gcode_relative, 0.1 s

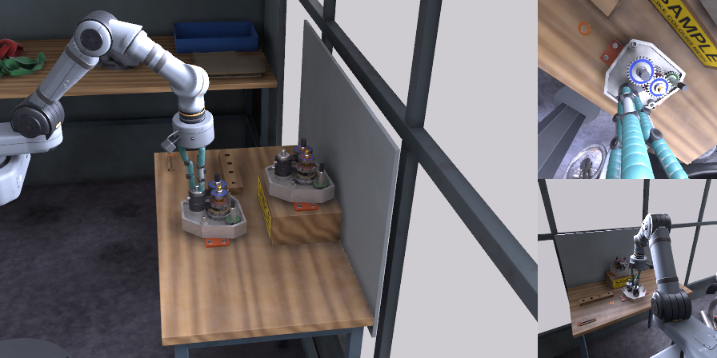R 607 -66 117, 5 8 -100, 99 -12 4, 16. Base. Camera 519 -1633 1020, 15 86 -49, 99 -16 2

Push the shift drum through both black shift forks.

G91 G1 X0.0 Y0.0 Z0.0 A0.0 B0.0 C0.0 S29.7
